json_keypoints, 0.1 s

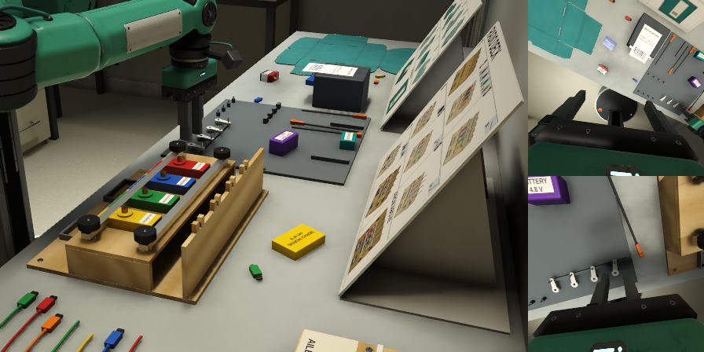R 410 -304 44, 0 0 -100, -41 -91 0, 26. L 563 111 319, 0 0 -100, 0 -100 0, 110. Base. Camera 526 -1298 431, 2 90 -43, 100 0 3
{"right": {"points": [410.2, -303.5, 163.6, 419.5, -283.2, 43.5, 400.9, -324.8, 43.7]}, "left": {"points": [563.0, 110.6, 438.5, 562.8, 45.8, 318.4, 562.7, 175.8, 318.6]}, "base": [0.0, 0.0, 0.000]}

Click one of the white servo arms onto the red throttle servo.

{"right": {"points": [410.4, -303.3, 148.1, 419.9, -283.0, 28.0, 401.3, -324.7, 28.2]}, "left": {"points": [562.9, 110.6, 438.6, 562.7, 45.7, 318.5, 562.6, 175.7, 318.6]}}
